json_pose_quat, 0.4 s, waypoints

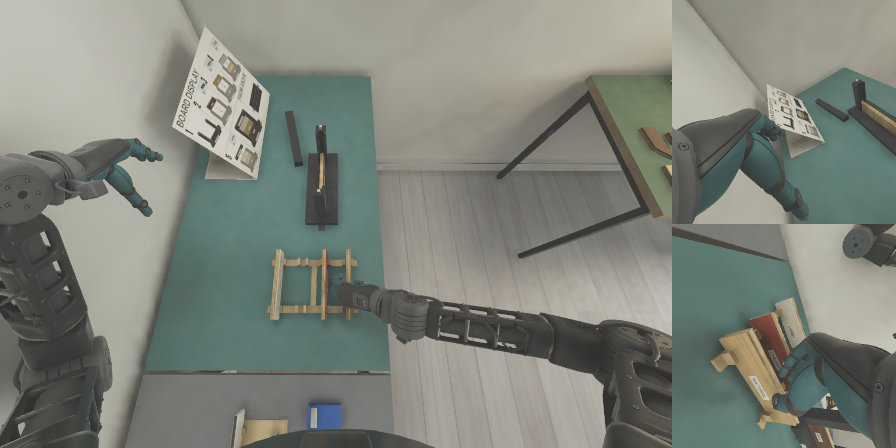R 321 -39 70, 57 5 -82, -9 100 0, 27, tips 15 26 124, 21 67 125, 4 70 125, -12 70 121. L 471 358 370, 6 -5 -100, -99 -9 -5, 96, tips 15 12 123, 21 -106 124, 4 -106 125, -13 -107 122. Base. Camera 216 0 790, 37 0 -93, 0 -100 0
{"right": {"position": [0.321, -0.039, 0.070], "rotation": [0.298, -0.042, 0.953, 0.014], "gripper": 0.027, "thumb": [0.015, 0.026, 0.124], "index": [0.021, 0.067, 0.125], "middle": [0.004, 0.070, 0.125], "ring": [-0.012, 0.070, 0.121]}, "left": {"position": [0.471, 0.358, 0.370], "rotation": [0.001, -0.738, 0.674, -0.038], "gripper": 0.096, "thumb": [0.015, 0.012, 0.123], "index": [0.021, -0.106, 0.124], "middle": [0.004, -0.106, 0.125], "ring": [-0.013, -0.107, 0.122]}, "base": [0.000, 0.000, 0.000]}

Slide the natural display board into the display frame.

{"right": {"position": [0.321, -0.040, 0.036], "rotation": [0.299, -0.038, 0.953, 0.013], "gripper": 0.031, "thumb": [0.015, 0.024, 0.124], "index": [0.021, 0.069, 0.125], "middle": [0.004, 0.069, 0.125], "ring": [-0.013, 0.070, 0.121]}}
